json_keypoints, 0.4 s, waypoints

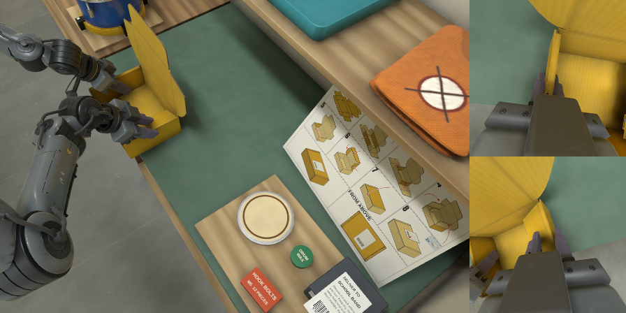R 373 -88 878, 60 4 -80, -18 -97 -18, 30. L 386 127 824, 51 -1 -86, -3 -100 -1, 13. Base. Camera 264 -652 1638, 28 41 -87, 83 -56 -1
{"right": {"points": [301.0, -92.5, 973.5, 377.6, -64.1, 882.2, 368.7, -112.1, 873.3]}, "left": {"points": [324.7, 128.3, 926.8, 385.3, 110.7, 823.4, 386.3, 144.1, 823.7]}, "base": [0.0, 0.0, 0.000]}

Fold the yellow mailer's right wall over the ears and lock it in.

{"right": {"points": [305.6, -94.9, 969.7, 373.1, -63.1, 872.7, 369.9, -110.9, 866.8]}, "left": {"points": [315.9, 129.7, 910.4, 380.9, 116.1, 809.6, 382.1, 141.9, 810.3]}, "base": [-0.2, 0.5, 0.000]}
